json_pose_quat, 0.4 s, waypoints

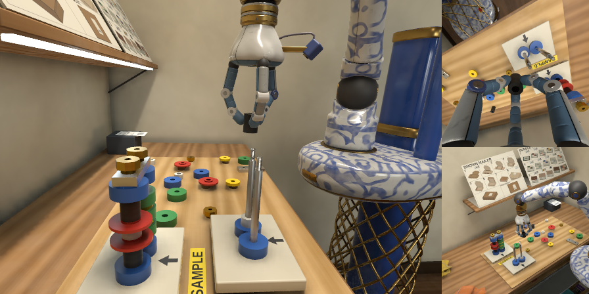R 499 188 239, 0 -1 -100, 94 33 0, 19, tips 0 -17 146, 15 9 146, -16 9 146. Base. Camera 713 600 300, -35 -91 -25, -94 35 4
{"arm": {"position": [0.499, 0.188, 0.239], "rotation": [0.004, 0.577, 0.817, -0.003], "gripper": 0.019, "thumb": [0.000, -0.017, 0.146], "index": [0.015, 0.009, 0.146], "middle": [-0.016, 0.009, 0.146]}, "base": [0.000, 0.000, 0.000]}

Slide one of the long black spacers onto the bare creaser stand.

{"arm": {"position": [0.520, 0.262, 0.238], "rotation": [0.005, 0.616, 0.788, -0.001], "gripper": 0.005, "thumb": [0.000, -0.002, 0.138], "index": [-0.004, -0.002, 0.134], "middle": [0.003, -0.002, 0.135]}}
